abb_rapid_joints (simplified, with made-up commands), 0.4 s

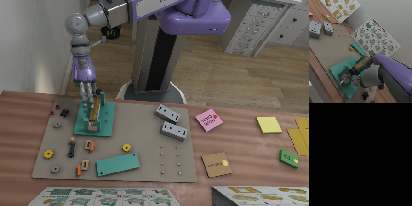R joints 68 81 56 41 -72 -84, 373 -465 117, 7 -1 -100, 99 10 7, 54, tips 28 39 122, 22 65 123, 4 150 97, -18 141 93, -17 29 64. Torso joints 697. Base. Camera 885 -458 766, -52 28 -81, 23 96 18
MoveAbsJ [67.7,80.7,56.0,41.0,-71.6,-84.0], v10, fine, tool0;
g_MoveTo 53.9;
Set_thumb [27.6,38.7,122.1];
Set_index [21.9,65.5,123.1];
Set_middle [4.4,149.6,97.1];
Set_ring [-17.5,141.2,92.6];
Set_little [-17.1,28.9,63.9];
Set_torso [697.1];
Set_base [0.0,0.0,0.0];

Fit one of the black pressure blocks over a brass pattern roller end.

MoveAbsJ [67.6,79.7,54.0,41.0,-70.0,-85.1], v30, fine, tool0;
g_MoveTo 39.2;
Set_thumb [26.3,57.9,114.0];
Set_index [20.4,45.9,117.7];
Set_middle [4.4,149.8,97.0];
Set_ring [-17.9,140.8,93.1];
Set_little [-17.1,29.0,63.9];
Set_base [0.2,-0.1,0.0];
